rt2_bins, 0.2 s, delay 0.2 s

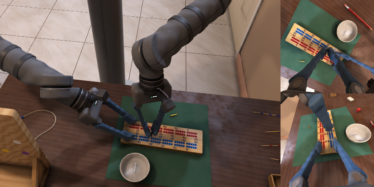R 613 -17 35, 29 72 -63, 93 -37 0, 39. L 650 43 59, 29 -3 -96, 1 -100 3, 3. Camera 1011 -86 715, -60 15 -78, 22 97 2

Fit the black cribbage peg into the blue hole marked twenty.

0 128 128 128 128 128 128 173 128 128 127 128 128 128 254
